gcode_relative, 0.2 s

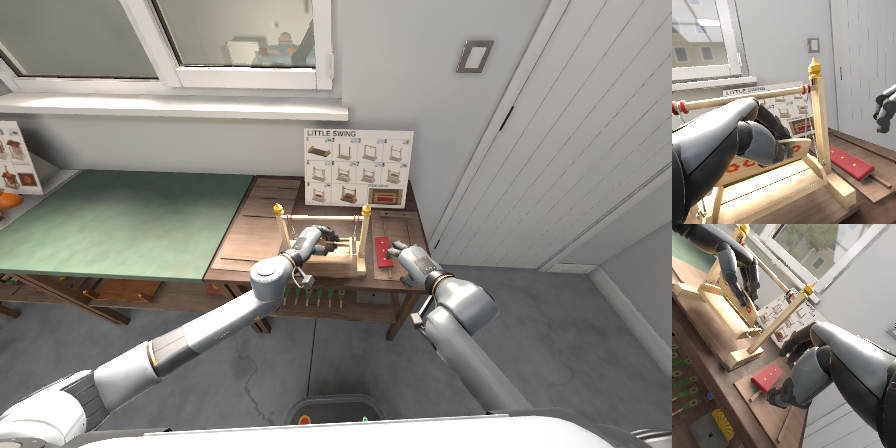R 447 -185 887, 43 8 -90, 84 34 43, 54, tips 17 11 123, 27 81 125, 6 82 125, -13 40 66. L 528 -12 893, 33 -65 -68, -84 13 -53, 0, tips 17 -40 124, 24 -57 125, 6 -55 125, -13 -54 121. Base. Camera 129 -3 1418, 67 -3 -74, -4 -100 0

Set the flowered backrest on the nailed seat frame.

T2 G91 G1 X7.8 Y0.4 Z-4.7 A0.4 B-2.1 C-1.2 S0.2
